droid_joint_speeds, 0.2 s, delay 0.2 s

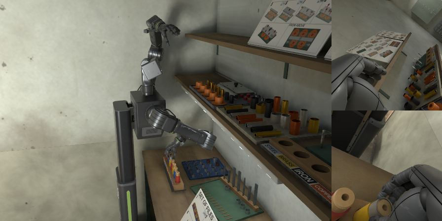R joints 61 8 -105 104 89 -61 -62, 209 82 909, 0 -3 -100, -90 45 -2, 22, tips 16 18 105, 21 53 105, 5 53 103, -8 36 47, -19 35 43. L joints 157 21 -63 80 124 -65 24, 182 -82 1701, 30 -53 -80, -19 79 -59, 81, tips 13 10 103, 18 -89 104, 3 -90 105, -11 -90 102, -24 -88 86. Torso joints 849. Base. Camera -227 -1563 1816, 23 92 -32, 97 -25 -2

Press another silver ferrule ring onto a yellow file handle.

[0.13, 0.06, 0.11, 0.20, 0.08, -0.09, 0.13, 0.45, -0.010, -0.039, 0.004, -0.005, 0.064, 0.005, 0.001, 0.064, 0.010, 0.000, -0.006, 0.016, -0.001, -0.005, 0.015, -0.01, 0.00, 0.00, 0.00, 0.00, 0.00, 0.00, 0.00, 0.000, 0.000, 0.000, 0.000, 0.000, 0.000, 0.000, 0.000, 0.000, 0.000, 0.000, 0.000, 0.000, 0.000, 0.000, 0.001, 0.000, 0.000, 0.00]
